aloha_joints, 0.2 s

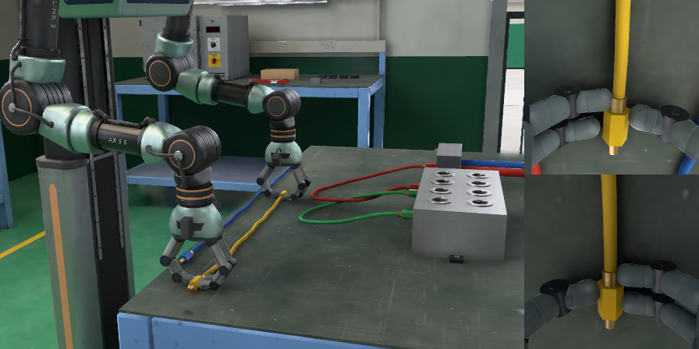R joints -15 4 100 4 -85 -5, 325 -260 819, 0 0 -100, 99 10 0, 11, tips 0 -16 129, 12 11 130, -12 13 130. L joints -26 6 107 5 -81 8, 269 264 819, 1 0 -100, -99 -11 -1, 15, tips 0 20 129, 12 -7 131, -12 -16 130. Torso joints 880. Base. Camera 823 -1104 1256, -40 89 -24, 91 40 -2
[-0.447, 0.104, 1.875, 0.093, -1.421, 0.138, 0.12, 0.000, 0.020, 0.129, 0.012, -0.007, 0.131, -0.012, -0.016, 0.130, -0.267, 0.074, 1.745, 0.069, -1.481, -0.092, 0.09, 0.000, -0.016, 0.129, 0.012, 0.011, 0.130, -0.012, 0.013, 0.130, 0.880, 0.000, 0.000, 0.000]

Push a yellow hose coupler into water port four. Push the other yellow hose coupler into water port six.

[-0.456, 0.097, 1.917, 0.086, -1.456, 0.140, 0.10, 0.000, 0.020, 0.129, 0.012, -0.002, 0.130, -0.012, -0.016, 0.131, -0.275, 0.073, 1.791, 0.068, -1.519, -0.089, 0.00, 0.000, -0.008, 0.124, 0.012, 0.005, 0.127, -0.012, 0.005, 0.126, 0.880, 0.000, 0.000, 0.000]
